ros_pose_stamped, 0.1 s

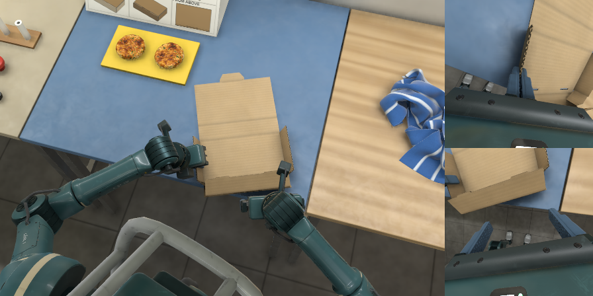R 415 -85 94, 34 17 -92, 34 -94 -5, 108. L 489 116 27, 31 -23 -92, 35 -87 34, 2. Base. Camera 67 -105 1184, 38 14 -91, 28 -96 -3
right_pose: {position: {x: 0.4154, y: -0.0848, z: 0.0943}, orientation: {x: -0.967, y: -0.163, z: -0.188, w: 0.058}}
right_gripper: {position: 0.1080}
left_pose: {position: {x: 0.4886, y: 0.1162, z: 0.0275}, orientation: {x: 0.959, y: 0.203, z: 0.132, w: 0.149}}
left_gripper: {position: 0.0020}
base: {forward: 0.0000, left: 0.0000, turn_left: 0.000}

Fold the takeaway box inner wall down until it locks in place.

right_pose: {position: {x: 0.4067, y: -0.0824, z: 0.0916}, orientation: {x: -0.971, y: -0.142, z: -0.187, w: 0.050}}
left_pose: {position: {x: 0.5037, y: 0.1207, z: 0.0269}, orientation: {x: 0.971, y: 0.134, z: 0.124, w: 0.154}}
left_gripper: {position: 0.0003}
